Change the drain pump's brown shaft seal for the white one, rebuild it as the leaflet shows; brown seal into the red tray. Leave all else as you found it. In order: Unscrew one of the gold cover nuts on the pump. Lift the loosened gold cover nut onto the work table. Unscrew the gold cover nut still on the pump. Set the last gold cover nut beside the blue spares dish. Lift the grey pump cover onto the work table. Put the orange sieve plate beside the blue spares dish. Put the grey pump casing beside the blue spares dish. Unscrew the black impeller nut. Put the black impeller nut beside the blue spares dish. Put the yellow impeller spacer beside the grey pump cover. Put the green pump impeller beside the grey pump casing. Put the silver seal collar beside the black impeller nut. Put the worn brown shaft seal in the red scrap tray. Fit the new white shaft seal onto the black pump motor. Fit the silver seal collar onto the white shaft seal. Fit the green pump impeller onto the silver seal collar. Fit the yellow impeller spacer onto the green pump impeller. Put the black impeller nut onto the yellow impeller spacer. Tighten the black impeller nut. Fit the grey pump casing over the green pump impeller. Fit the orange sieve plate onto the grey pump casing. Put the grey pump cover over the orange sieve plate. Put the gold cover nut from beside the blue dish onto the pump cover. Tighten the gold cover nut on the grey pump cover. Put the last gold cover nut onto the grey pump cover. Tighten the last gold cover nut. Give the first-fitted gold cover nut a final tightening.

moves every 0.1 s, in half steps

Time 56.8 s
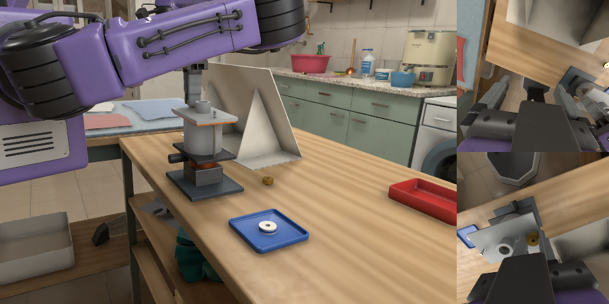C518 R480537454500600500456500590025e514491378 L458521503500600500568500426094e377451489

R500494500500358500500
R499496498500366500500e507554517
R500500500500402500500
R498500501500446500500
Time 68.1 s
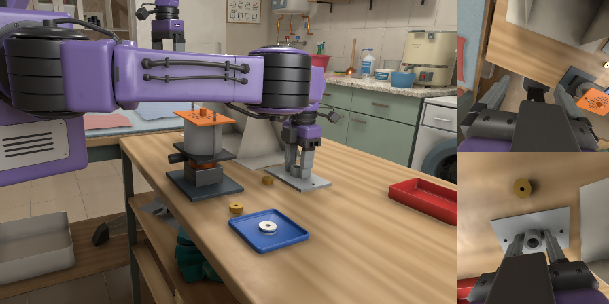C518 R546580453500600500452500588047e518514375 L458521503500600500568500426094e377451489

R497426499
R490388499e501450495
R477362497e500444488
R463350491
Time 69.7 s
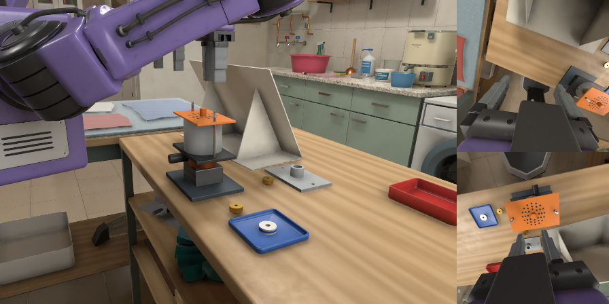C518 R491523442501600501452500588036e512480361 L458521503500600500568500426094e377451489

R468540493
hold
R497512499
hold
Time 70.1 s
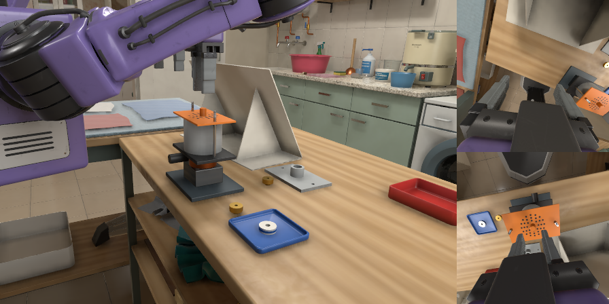C518 R487528441500600500452500588036e513482361 L458521503500600500568500426094e377451489

hold
hold
R500520500
R498540501
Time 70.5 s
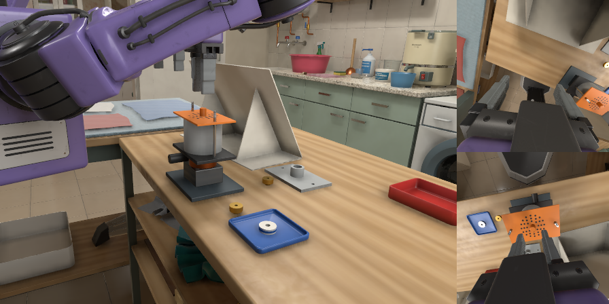C518 R487529441500600500452500588036e513482361 L458521503500600500568500426094e377451489

R497556499
R497558499
R499548498
R500536500
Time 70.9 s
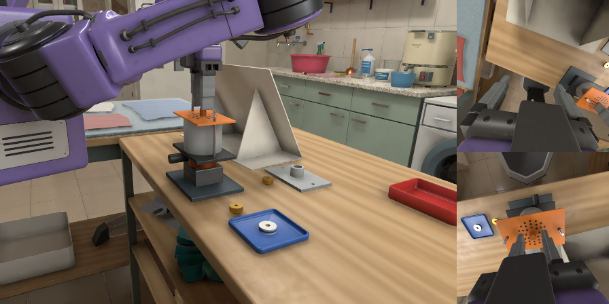C518 R487538441500600500452500588036e515486362 L458521503500600500568500426094e377451489

R500522500
hold
hold
hold
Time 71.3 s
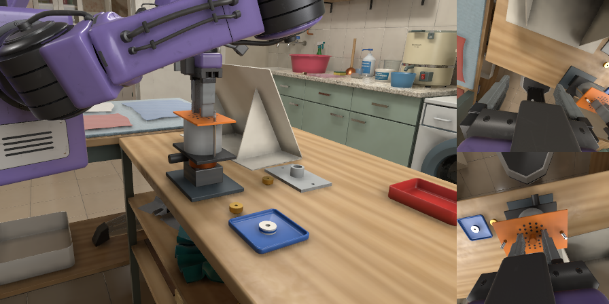C518 R487541441500600500452500588036e515487362 L458521503500600500568500426094e377451489

hold
R500500500500500500464
hold
hold
hold
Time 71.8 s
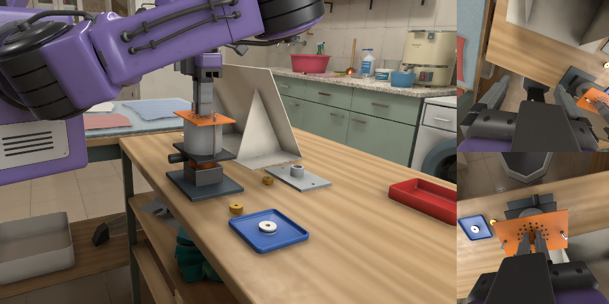C518 R487541441500600500452500588013e515487362 L458521503500600500568500426094e377451489

R500484500
R500458500
R500426500e487468498
R501398497e482458497
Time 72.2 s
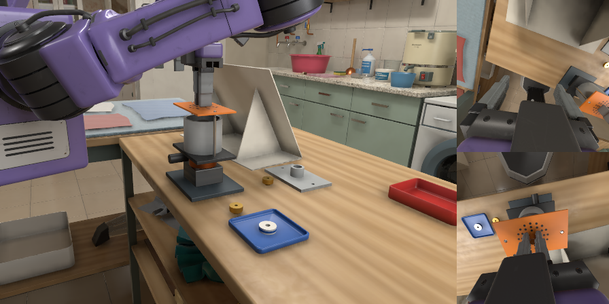C518 R487533441500600500452500588013e514485361 L458521503500600500568500426094e377451489

R510398478500506500500
R529418446498516501500
R552458410498534501500
R570496380498550501500
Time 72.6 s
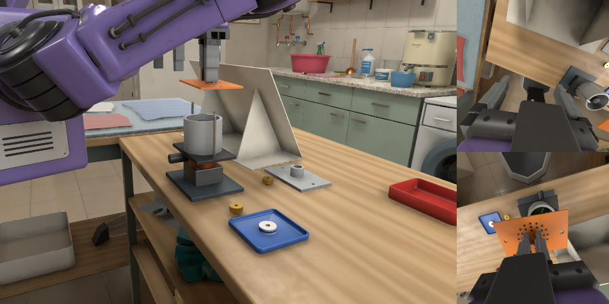C518 R492521432500600500462500593013e512480354 L458521504500600500568500426094e377451489

R579528360500562500500e490558354
R582548354498570501500
R581562355497576499500
R578572359497580499500
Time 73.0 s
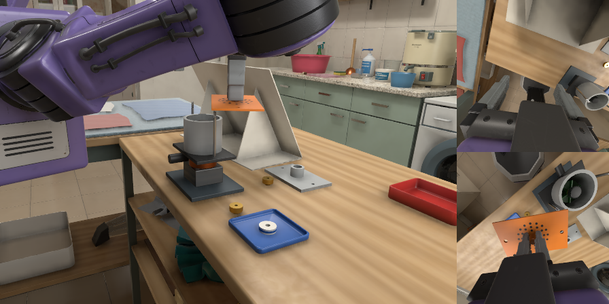C518 R506528409500600501501499600013e509491330 L458521503500600500568500426094e377451489

R577580364497582499500
R573586366498584501500
R573592369498582501500
R572598372497582499500
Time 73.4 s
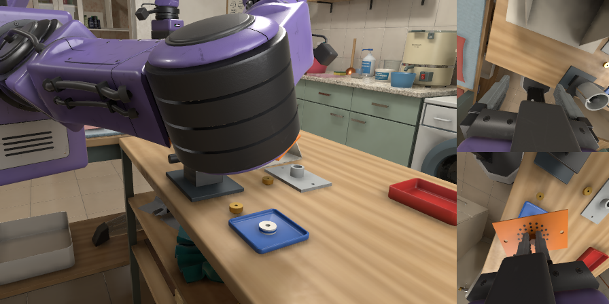C518 R518542387500600501545499589013e500510311 L458521503500600500568500426094e377451489

R568606374497580499500
R567614379497578499500
R561622389497572499500
R553632403497564499500
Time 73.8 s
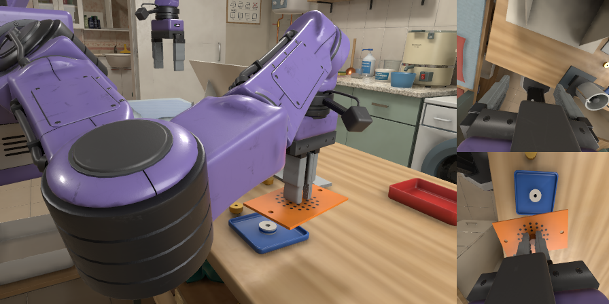C518 R529560368500600501578500562013e486526301 L458521503500600500568500426094e377451489

R537628428497550499500
R523612455
R510586478499514498500
R502560492
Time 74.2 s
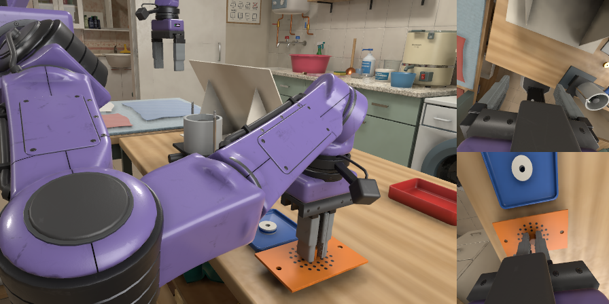C518 R533578361500600500588500548013e478534299 L458521503500600500568500426094e377451489

R501536497
R500518500
hold
hold
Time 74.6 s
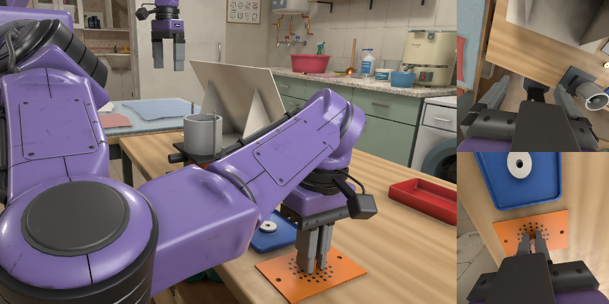C518 R533581361500600500588500547013e477536299 L458521503500600500568500426094e377451489

R498500501
hold
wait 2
R500500500500500500514
hold
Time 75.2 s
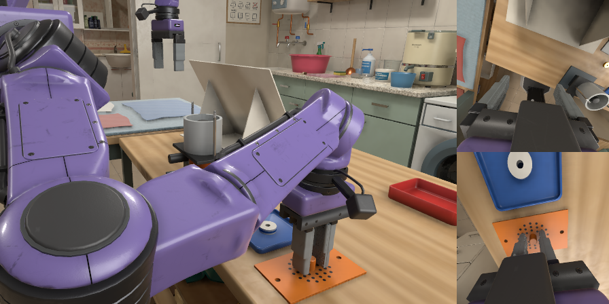C518 R533581361500600500588500547027e477536299 L458521503500600500568500426094e377451489

hold
hold
R500486500
R498462501
R489430518
